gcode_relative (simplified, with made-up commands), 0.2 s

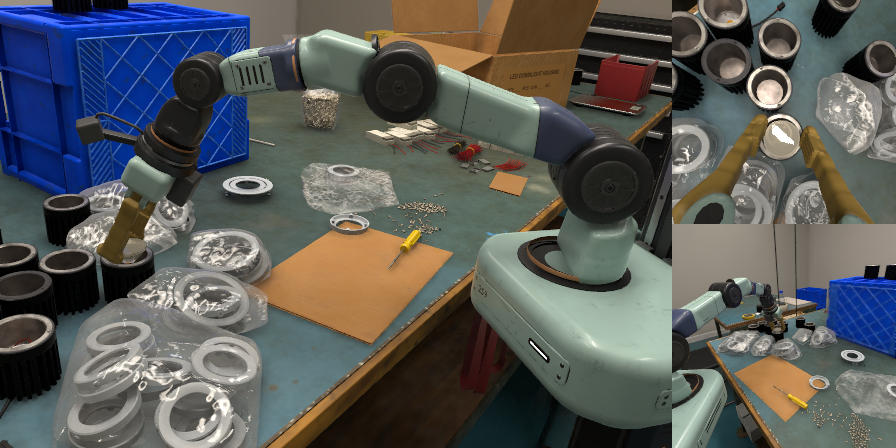R 531 -211 840, 43 -19 -89, -40 -92 0, 41. Camera 487 462 1169, -28 -86 -42, -96 28 7

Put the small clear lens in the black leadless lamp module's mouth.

G91 G1 X0.2 Y0.1 Z-2.2 A0.0 B0.0 C0.0 S37.6
